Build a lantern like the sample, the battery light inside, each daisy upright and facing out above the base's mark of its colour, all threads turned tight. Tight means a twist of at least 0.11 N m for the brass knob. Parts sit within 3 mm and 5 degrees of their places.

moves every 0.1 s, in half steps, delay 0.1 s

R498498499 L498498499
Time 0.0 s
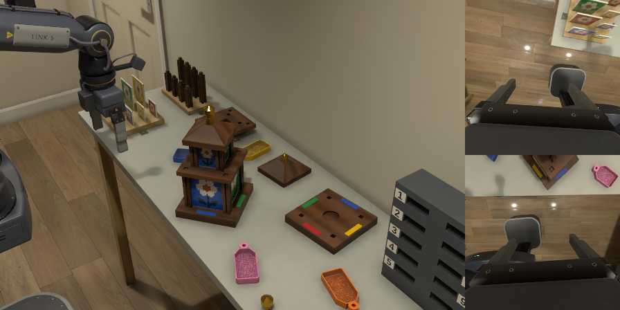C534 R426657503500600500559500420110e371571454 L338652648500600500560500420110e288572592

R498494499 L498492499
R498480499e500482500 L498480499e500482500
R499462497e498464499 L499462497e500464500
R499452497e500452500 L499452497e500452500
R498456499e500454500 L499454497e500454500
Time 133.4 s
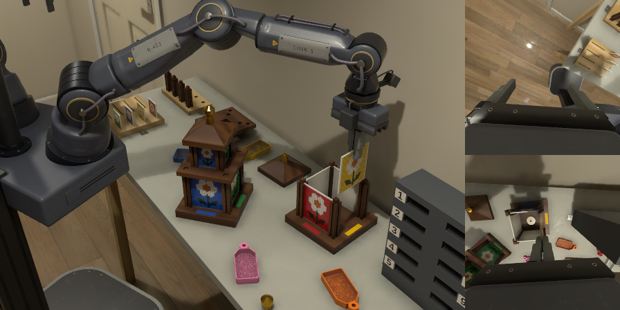C534 R557667495499600500565500424002e486602525 L339641678500600500582500443110e309561609

R499504502
R499506502
R498508499
R496510498
R496510498
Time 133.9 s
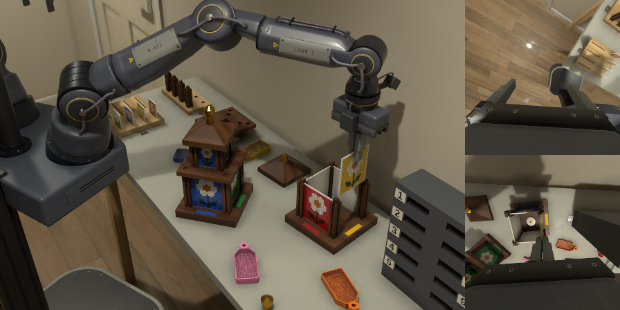C534 R557669495499600500565500424002e486603526 L339641678500600500582500443110e309561609

R497510501
R497508501
R497508501
R498508499
R498510499
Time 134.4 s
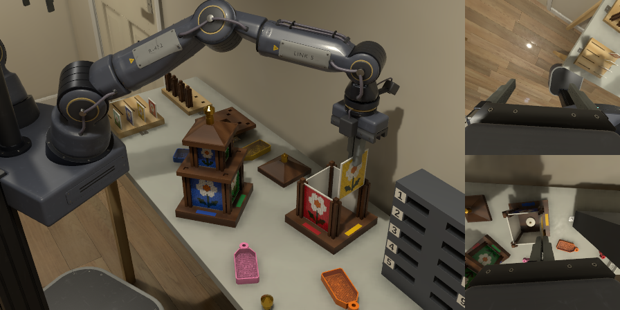C534 R557672495499600500565500424002e486604526 L339641678500600500582500443110e309561609

R496506498
hold
hold
hold
R497518501
R498538499e506518510
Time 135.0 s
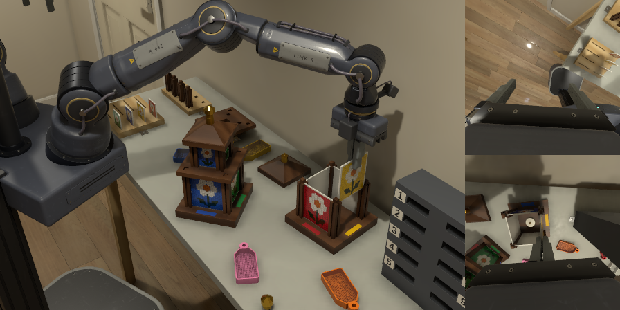C534 R557674495499600500565500424002e487604526 L339641678500600500582500443110e309561609

R498556499
R498560499
R498562499
R496560498
R496548498
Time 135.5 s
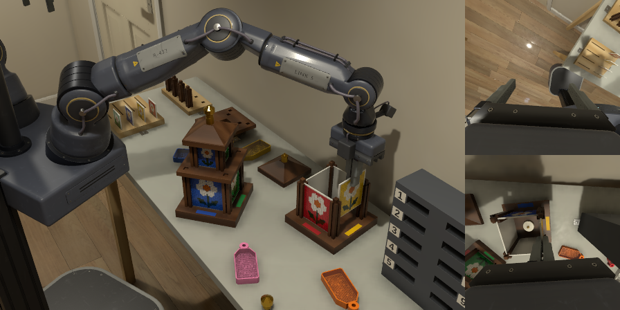C534 R557689495499600500565500424002e489611527 L339641678500600500582500443110e309561609

R497536501
R498522499
R497514501
R497506501
hold
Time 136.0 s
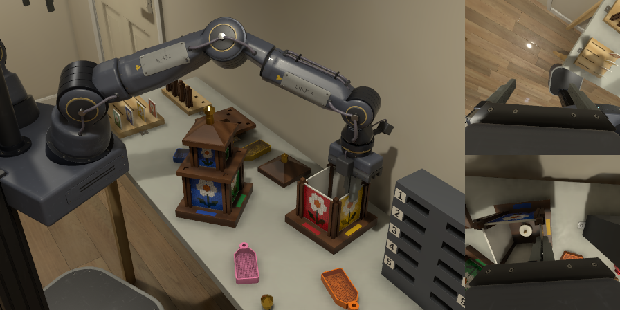C534 R557696495499600500565500424002e490614527 L339641678500600500582500443110e309561609

hold
R498500499500500500514
hold
hold
hold
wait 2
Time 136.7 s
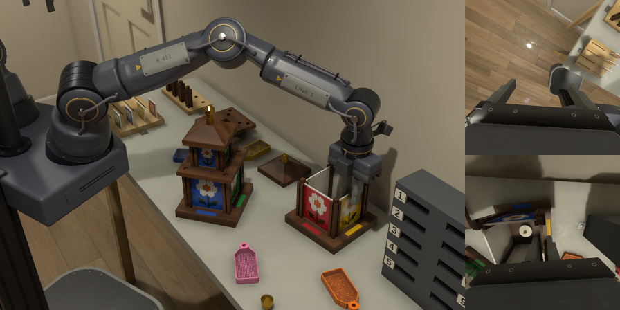C534 R557697495499600500564500424016e490614527 L339641678500600500582500443110e309561609

hold
hold
R497474501
R496448503
R491416513
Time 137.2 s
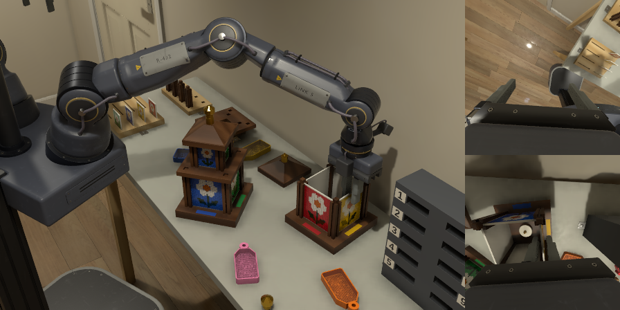C534 R557694495500600500565500424016e489611527 L339641678500600500582500443110e309561609

R477404531500502500540e473438531
R456428567500504500540e459424562
R434468601500504500540e446420582
R421498621500502500540e437424587
R419510625500504500540e436438579
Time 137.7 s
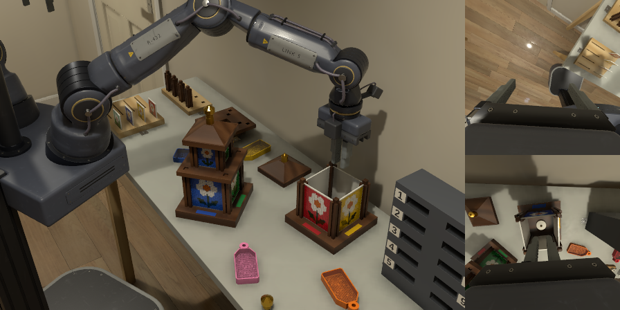C534 R548679511500600500563500422021e478593543 L339641678500600500582500443110e309561609

R421512621500504500540e438452571
R420512623502504501527e435458568
R422514620e438468563
R422514624500504500500
R423514622
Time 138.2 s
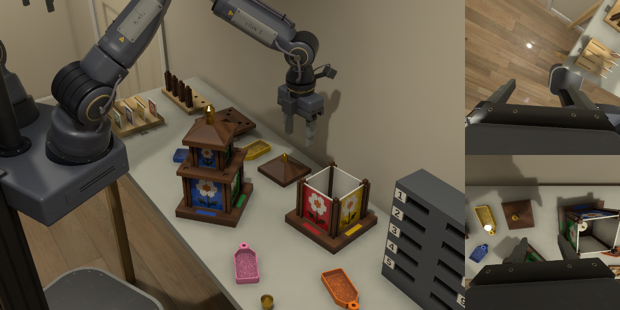C534 R530682539500600500561500421068e465583557 L339641678500600500582500443110e309561609

R422514624499504502500
R422514620501504503500e437496560
R422514624502504501500e434500562
R422514620500504500500e434504558
R423514622500504500500e433510555
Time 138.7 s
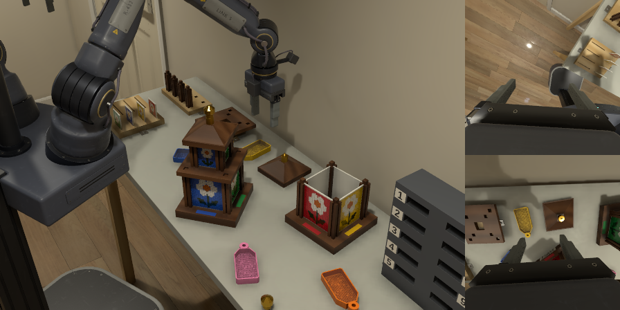C534 R510686571500600500558500418070e448580572 L339641678500600500582500443110e309561609

R424514620e435516552
R424514620502504501500e436520550
R424514620e436524550
R424516620502504501500e437530548
R431520611e446534544
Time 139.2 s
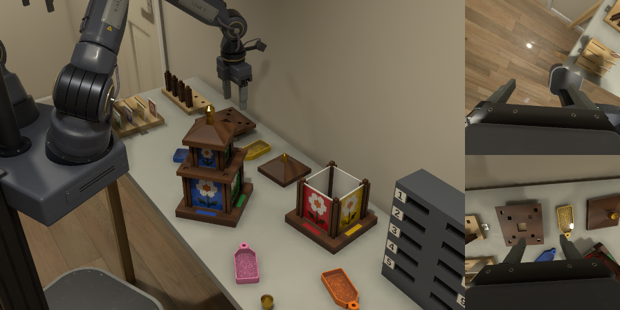C534 R491690602500600500555500416070e430584585 L339641678500600500582500443110e309561609

R442528589502502501500
R464538556501502498500
R483544525
R498540504
R501528498502500501500
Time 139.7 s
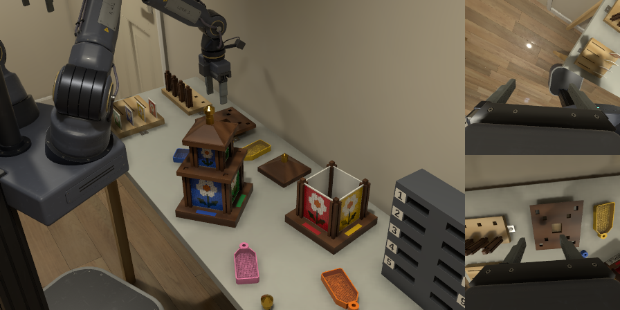C534 R478699622501600500553499415070e422594595 L338641678500600500582500443110e309561609

R501514498
R499504497
hold
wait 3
R504500497
R505500496
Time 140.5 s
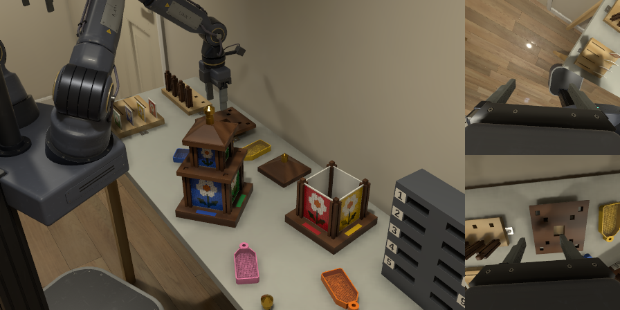C534 R478702622501600500553500415070e423594595 L338641678500600500582500443110e309561609

hold
hold
hold
R501514498
R501530498
R500546496
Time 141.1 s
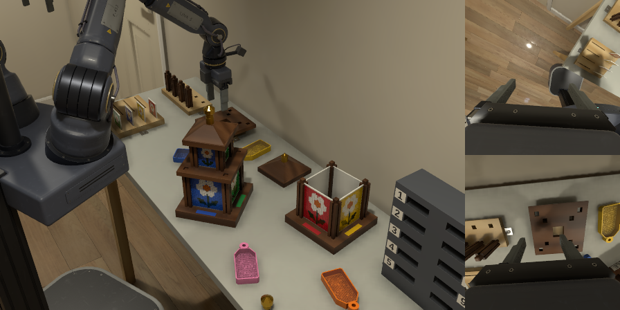C534 R479703622501600500553500415070e424595596 L338641678500600500582500443110e309561609

R500550496
R500544496e512532515
R501532498e508526511
R499518497e505516507
Re504506502
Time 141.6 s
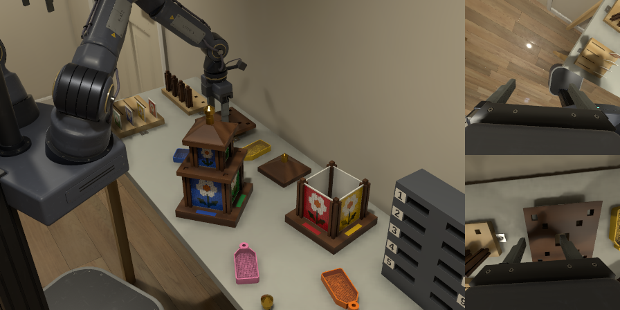C534 R479714622501600500553500415070e427602599 L339641678500600500582500443110e309561609

hold
R499500497499500502472
hold
hold
hold
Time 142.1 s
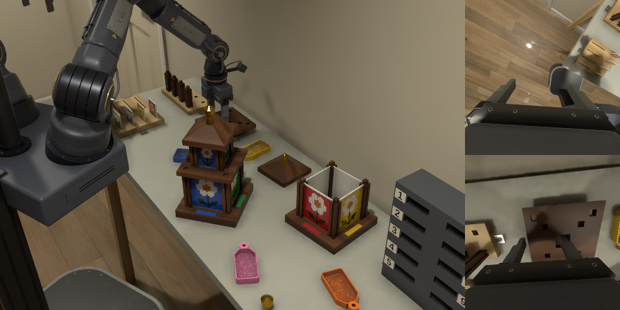C534 R479715622500600500553500415069e427602599 L339641678500600500582500443110e309561609

hold
hold
hold
hold
R501474498
R503448495
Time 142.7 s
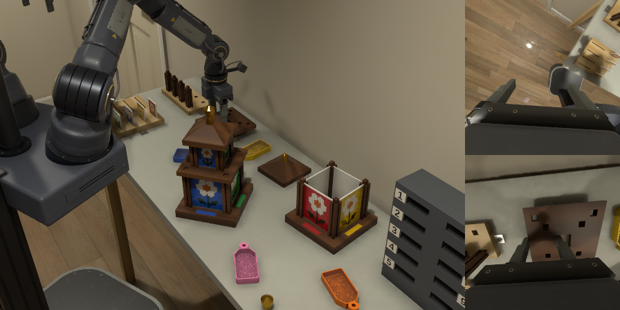C534 R479715622500600500553500415053e427602599 L339641678500600500582500443110e309561609

R510416480
R523400460500498500500e492438464
R541402429e508436455
R555426402500496500500e529444449
R566452381500496500500e547454448
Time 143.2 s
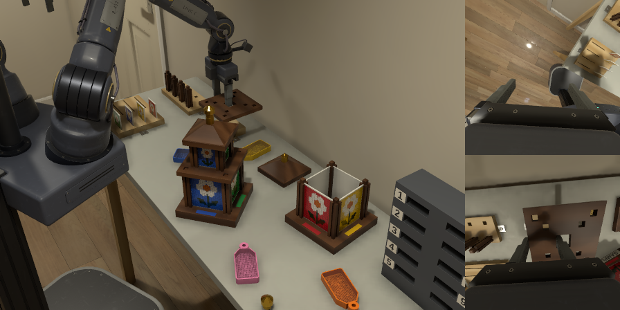C534 R486693609500600500555501416053e428586588 L338641678500600500582500443110e309561609

R573468373500496500500e558466449
R574476371500496500500
R572478375498496499500
R572476375498496499500
R570478374498496499500e560492446
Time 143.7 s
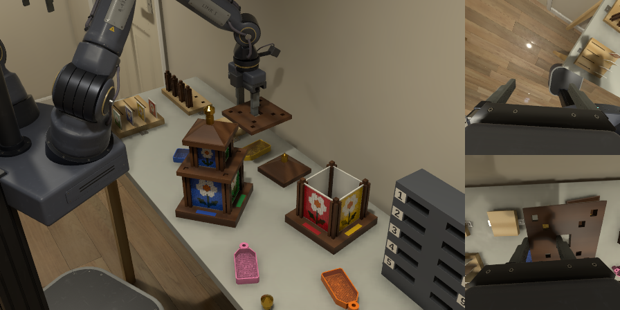C534 R503687581500600500558501418053e440580577 L339641678500600500582500443110e309561609

R574476371500494500500e560498446
R573476373e560504446
R572476375500496500500e561506444
R572478375499496497500e561512444
R573476373499496497500e562518442
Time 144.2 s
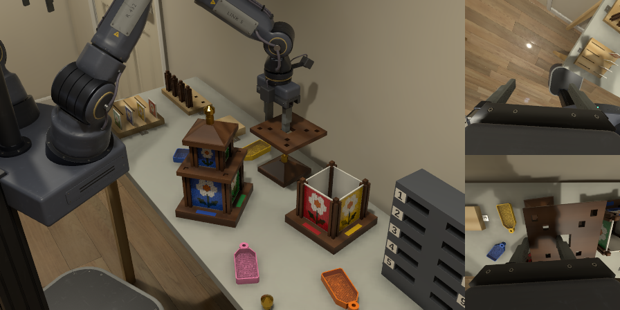C534 R523680545499600501561501421053e459580559 L339641678500600500582500443110e309561609

R571476372498496499500e562526442
R568478378500496500500e560532441
R564484385500496500500e557538442
R552504410499496497500e551542454
R534528439
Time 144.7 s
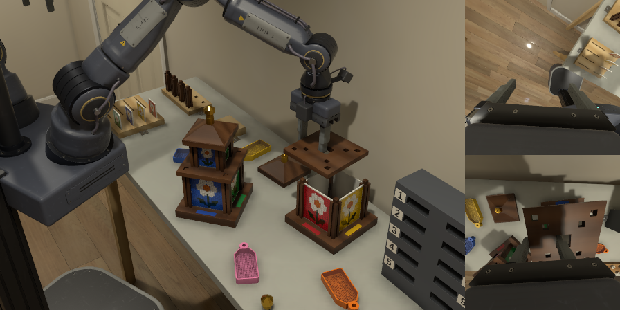C534 R539676518499600501564501423053e472586546 L339641678500600500582500443110e309561609

R515538472
R504534488
R497528501500500500500
R496524500
R498514499
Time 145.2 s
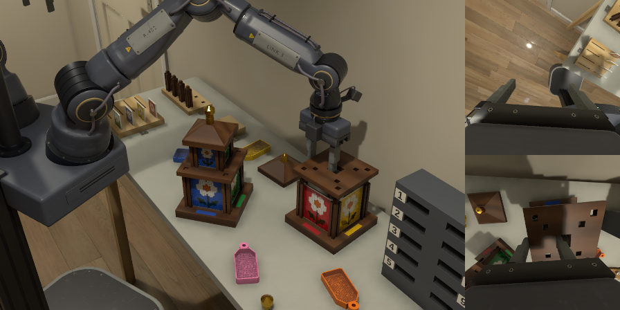C534 R543686512499600500565501424053e479594542 L339641678500600500582500443110e309561609

R498504499
hold
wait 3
R495496502
hold
hold
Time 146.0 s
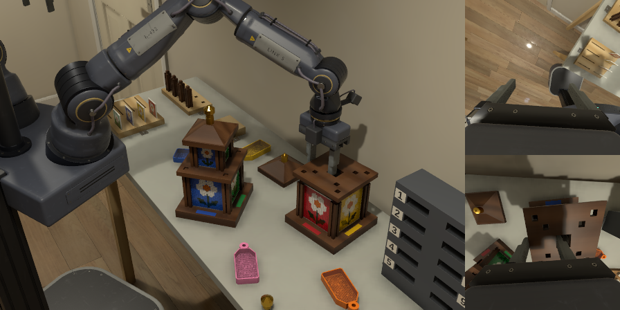C534 R542687512499600500565501424053e479594542 L339641678500600500582500443110e309561609

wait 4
R499498497
R499500497
R497504496
R497506496
R497508496
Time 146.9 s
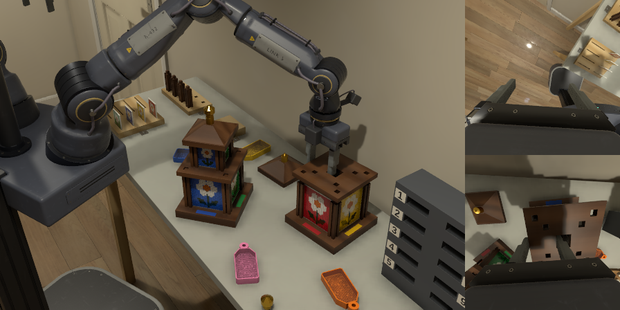C534 R542687512499600500565501424053e479594542 L339641678500600500582500443110e309561609

R498508499
R498508499
R498506499
R498506499
R498508499
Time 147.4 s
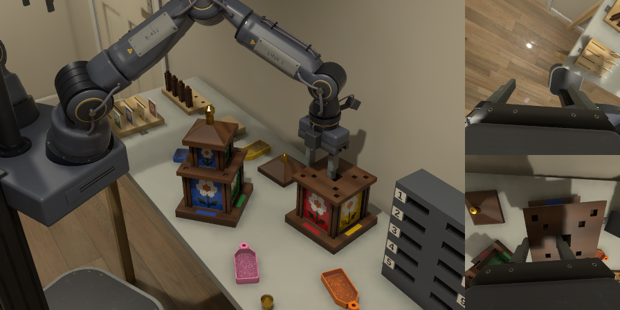C534 R542690512499600500565501424053e480595542 L339641678500600500582500443110e309561609

R498506499
hold
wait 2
R498500499500500500513
hold
hold
